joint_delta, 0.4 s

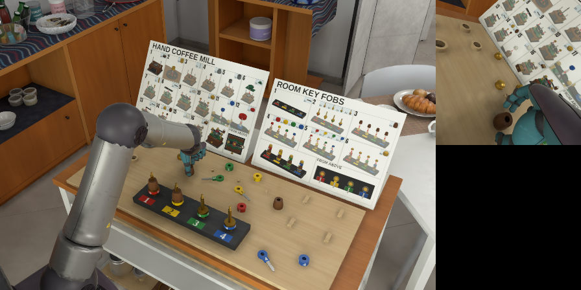R joints -7 36 12 93 28 20 -52, 598 212 859, 0 0 -100, 75 67 0, 43, tips 15 18 124, 23 76 126, 7 75 125, -10 40 66, -22 39 59. Torso joints 585. Base. Camera -104 -610 1783, 56 55 -61, 69 -72 -1

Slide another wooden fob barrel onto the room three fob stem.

R505514508502502485492499t500500500i500500500m500500500r500500500l500500500 B500500500
